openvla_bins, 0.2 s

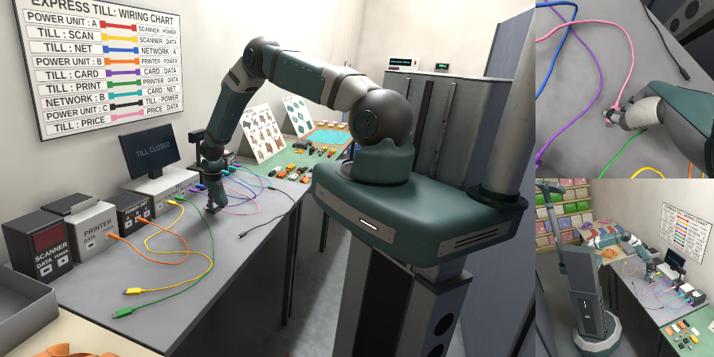R -212 111 1156, -58 61 54, 67 73 -12, 0, tips 46 39 121, 20 47 121, 5 37 70. Base. Camera 1343, 5 -93 -36

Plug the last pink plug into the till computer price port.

139 132 120 129 115 122 0 128 128 128 128 128 128 128 128 128 128 128 128
